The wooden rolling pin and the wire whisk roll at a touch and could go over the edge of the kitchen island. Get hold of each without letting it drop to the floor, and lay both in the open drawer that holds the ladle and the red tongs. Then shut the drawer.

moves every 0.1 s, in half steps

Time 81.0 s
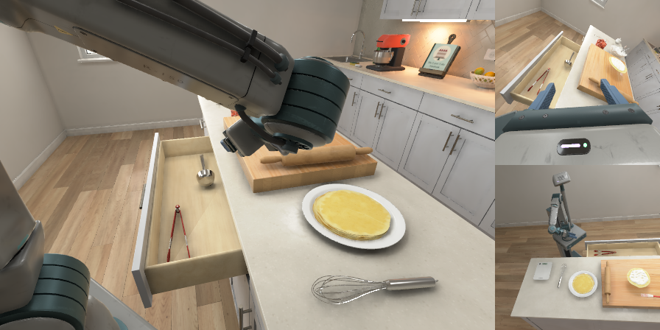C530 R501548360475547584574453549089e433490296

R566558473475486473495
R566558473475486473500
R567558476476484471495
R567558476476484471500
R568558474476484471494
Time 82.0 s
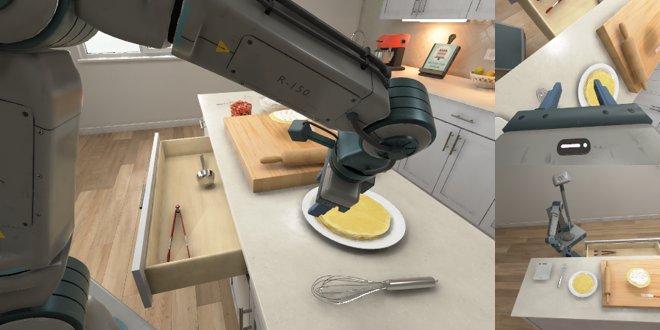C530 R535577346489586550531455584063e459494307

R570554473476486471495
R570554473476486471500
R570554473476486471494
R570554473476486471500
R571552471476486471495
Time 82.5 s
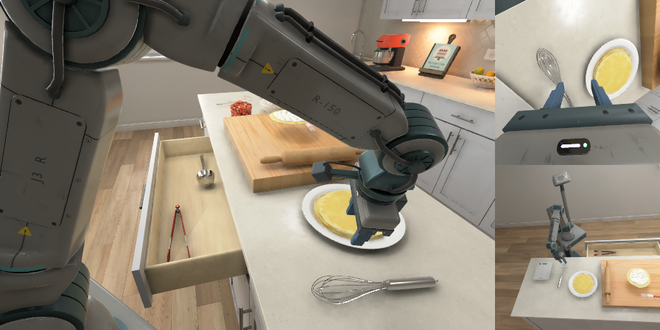C530 R553591340506595531509468594047e469499312

R571552471476486471500
R572552473476484471496
R567550476478486472500
R560544478479488474500
R546532482484490480500
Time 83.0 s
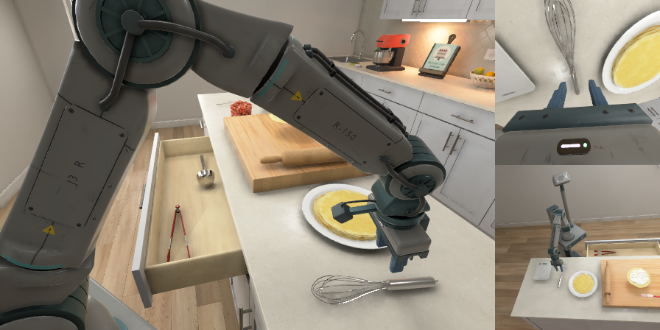C530 R570603333526596514491487599043e477504317

R531520489489494488500
R515510494496498492500
R505506497
R501502498499500497500
hold
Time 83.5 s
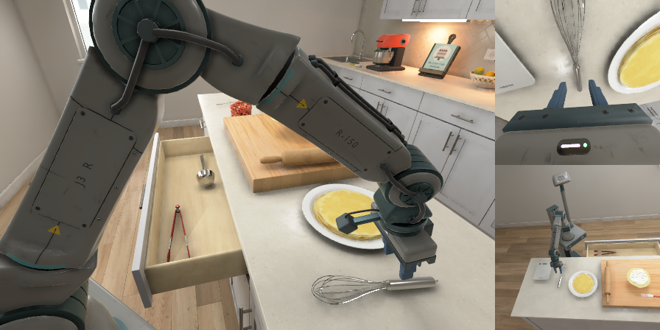C530 R573606332530595512489491599043e479506318

hold
hold
R502508501
R506520502
R514540503499498502500
R520554503500496500500
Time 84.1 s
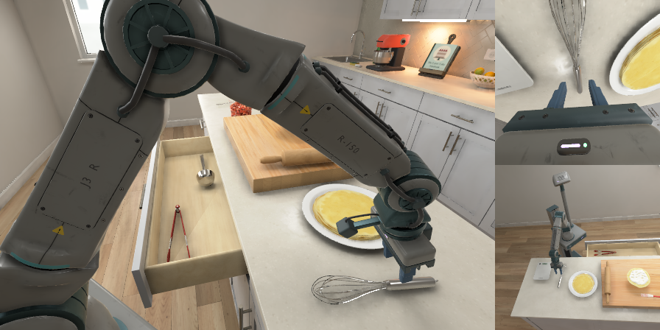C530 R574609332530595512488492599043e482507319

R520562504
R519560506500498500500
R517554506
R515548505
R511536504
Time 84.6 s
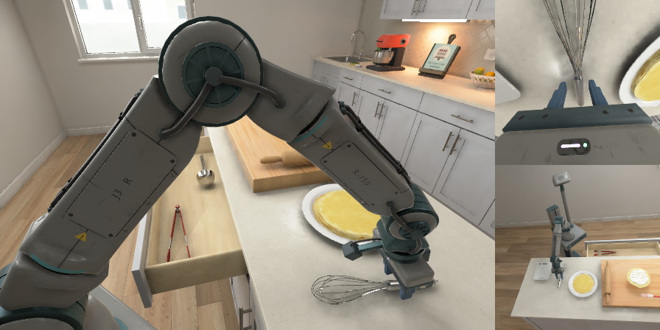C530 R579624333529595512487492599043e492515320

R507526504
hold
hold
hold
R501500498500500500460
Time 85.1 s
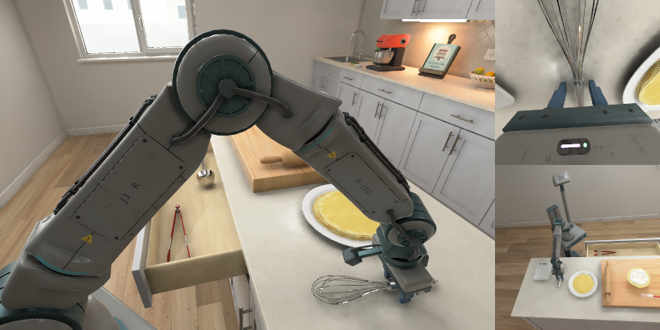C530 R580627334529595512487492599043e494517321

R500500500500500500460
R500500500500500500474
hold
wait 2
R498488499
R494472498
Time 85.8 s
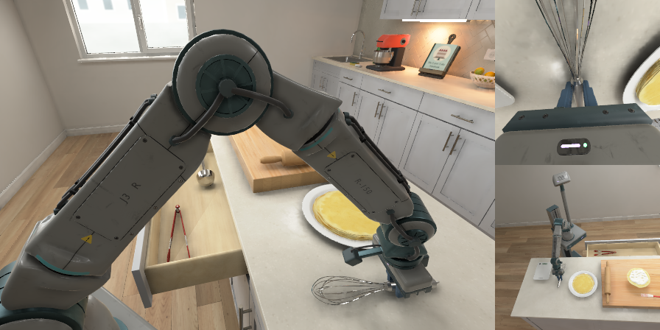C530 R579627334529595512487492599019e493517321

R485444499
R473426504500498500500
R451426521501486498500
R426444539499474497500
R410470556499466497500
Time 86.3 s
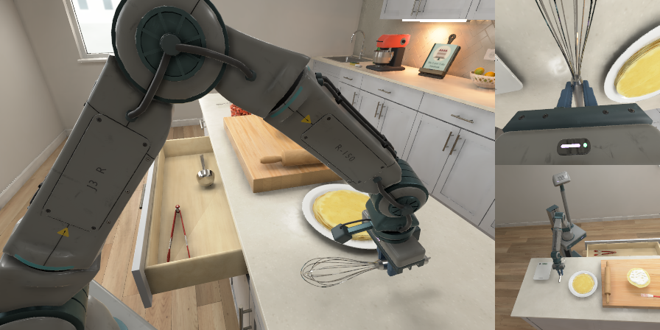C530 R570612337529594515478492597019e481507319

R402492566496462499500
R399504569497460497500
R398506571499460497500
R397504569499460497500
R399504569497460497500
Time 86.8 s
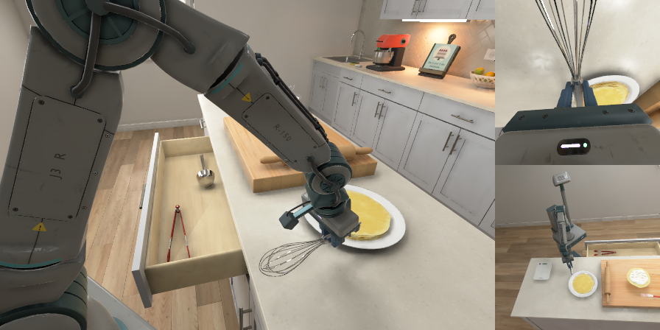C530 R545611355526594522446495584019e467499317

R399504569497462497500
R397504569499462497500
R397504567499460497500
R397504567497460497500
R399504569497460497500
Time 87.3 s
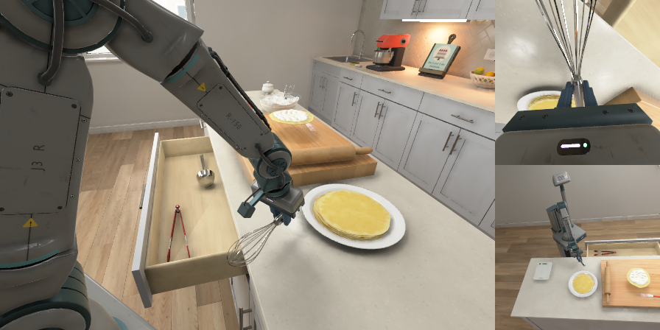C530 R519612372520594528421499561019e457496318

R396504571498462499500
R397504567498462499500
R397504567499460497500
R397506569499460497500
R399510568497460497500
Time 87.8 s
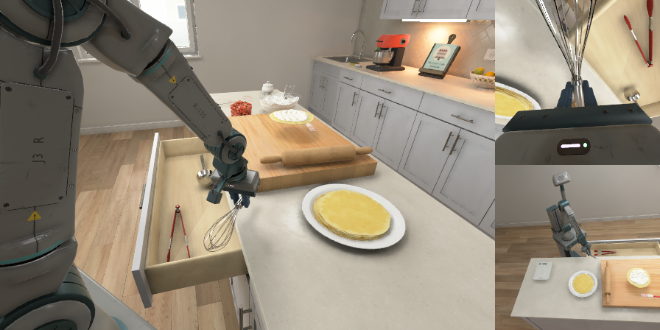C530 R493614389512594532405502531019e451495321

R404516567497460497500
R408526566499458497500
R417538565499460497500
R426550564499462497500
R434566564499470497500
